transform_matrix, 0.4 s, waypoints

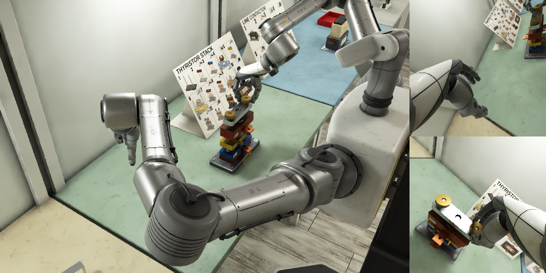R 494 -153 221, 0 1 -100, 98 19 0, 29, tips 15 27 134, 26 72 136, 7 73 136, -11 44 71. L 565 339 285, 0 0 -100, -76 65 0, 69, tips 12 -8 134, 26 -93 136, 7 -93 135, -11 -44 71. Base. Camera -80 903 987, 46 -64 -62, -81 -58 0
right matrix: -0.195 0.981 -0.004 0.494 0.981 0.195 0.010 -0.153 0.010 -0.002 -1.000 0.221; gripper: 0.029; thumb: 0.015 0.027 0.134; index: 0.026 0.072 0.136; middle: 0.007 0.073 0.136; ring: -0.011 0.044 0.071
left matrix: -0.645 -0.764 -0.003 0.565 -0.764 0.645 0.000 0.339 0.002 0.003 -1.000 0.285; gripper: 0.069; thumb: 0.012 -0.008 0.134; index: 0.026 -0.093 0.136; middle: 0.007 -0.093 0.135; ring: -0.011 -0.044 0.071
base: 0.000 0.000 0.000

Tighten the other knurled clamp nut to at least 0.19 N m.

right matrix: 0.540 0.841 -0.002 0.494 0.841 -0.540 0.002 -0.153 0.001 -0.003 -1.000 0.221; gripper: 0.011; thumb: 0.019 0.067 0.117; index: 0.023 0.052 0.128; middle: 0.005 0.053 0.127; ring: -0.011 0.044 0.066
left matrix: -0.646 -0.764 -0.003 0.565 -0.764 0.646 -0.001 0.340 0.003 0.002 -1.000 0.285; middle: 0.007 -0.094 0.135
